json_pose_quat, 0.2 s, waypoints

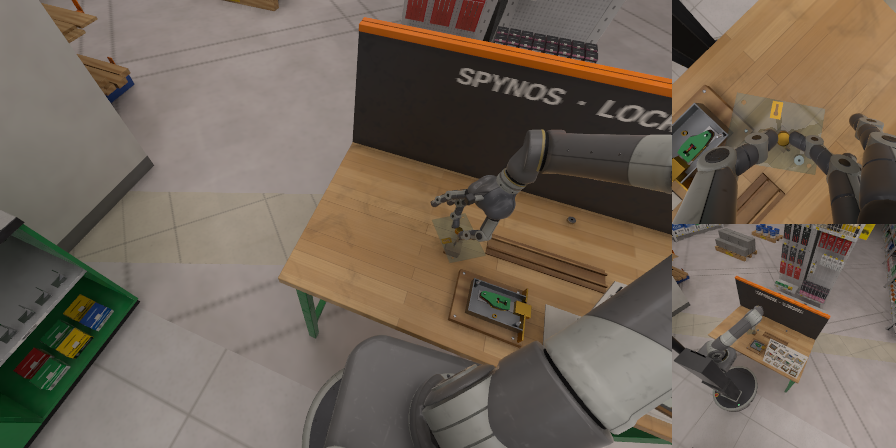R 543 -16 999, -17 27 -95, 81 58 2, 13, tips 0 -20 176, 30 94 176, 0 16 178, -30 94 176. Base. Head 17 58. Camera 6 177 1736, 51 16 -84, 29 -96 0
{"arm": {"position": [0.543, -0.016, 0.999], "rotation": [0.137, -0.451, -0.878, -0.084], "gripper": 0.013, "thumb": [0.000, -0.020, 0.176], "index": [0.030, 0.094, 0.176], "middle": [0.000, 0.016, 0.178], "ring": [-0.030, 0.094, 0.176]}, "base": [0.000, 0.000, 0.000], "head": [0.297, 1.004]}

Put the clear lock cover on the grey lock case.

{"arm": {"position": [0.504, -0.053, 0.994], "rotation": [0.157, -0.323, -0.931, -0.067], "gripper": 0.000, "thumb": [0.000, -0.007, 0.171], "middle": [0.000, -0.005, 0.169], "ring": [-0.030, 0.095, 0.176]}}
